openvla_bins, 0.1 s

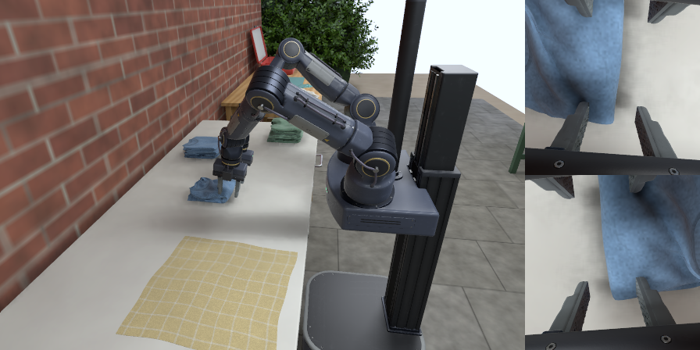R -107 13 1325, -14 90 42, -98 -20 9, 50. L -123 61 1234, -12 84 54, 98 20 -9, 50. Base. Camera 1457, -3 -89 -46

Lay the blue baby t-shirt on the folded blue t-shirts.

128 131 130 128 128 128 115 128 132 130 128 128 128 115 128 128 128
